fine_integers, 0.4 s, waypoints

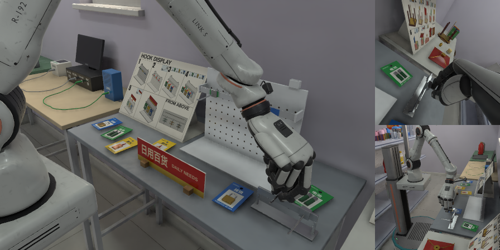R 479 -408 110, 1 0 -100, -13 -99 0, 0, tips 21 56 176, 34 76 178, 9 77 177, -14 60 80, -31 60 72. Base. Camera -104 -550 542, 73 53 -43, 59 -81 1
47940,-40800,11013,-31322,2048,-95,0,2115,5561,17641,3412,7561,17820,901,7730,17743,-1420,5975,7997,-3132,5963,7249,0,0,0

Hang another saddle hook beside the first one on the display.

52067,-34566,16016,-31309,2061,679,0,2293,6648,17320,3212,6972,17581,866,7305,17550,-1429,6090,7944,-3081,5964,7230,1,0,-1
